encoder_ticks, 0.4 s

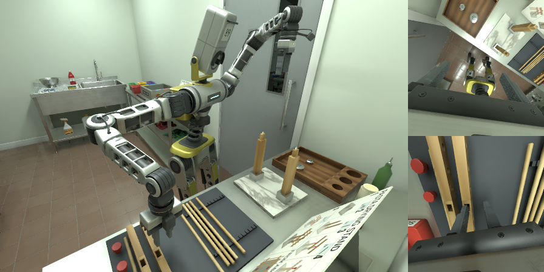R joints 101 102 -115 101 -98 78 12, 283 -545 77, -3 -5 -100, 18 98 -6, 32. L joints 157 22 -126 78 -32 103 -137, 380 136 501, 0 0 -100, 0 -100 0, 110. Torso joints 478. Base. Camera 604 -780 602, -52 73 -44, 81 58 0
3192,3203,739,3201,930,2936,2184,32,3837,2295,618,2938,1687,3218,489,110,478,0,0,2048

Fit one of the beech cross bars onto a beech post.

3192,3194,741,3102,991,2909,2188,32,3837,2294,618,2938,1687,3218,489,110,478,0,0,2048
